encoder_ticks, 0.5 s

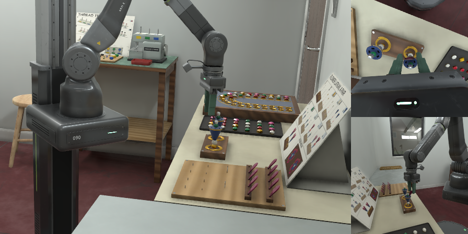R joints -59 36 100 0 44 171, 337 335 112, 0 0 -100, -93 37 0, 33. Torso joints 462. Base. Camera 1569 -739 538, -77 58 -27, 59 81 6
1377,2456,3181,2048,2553,3990,33,462,0,0,2048

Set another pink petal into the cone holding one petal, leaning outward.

1470,2456,3100,2048,2635,3518,33,462,0,0,2048
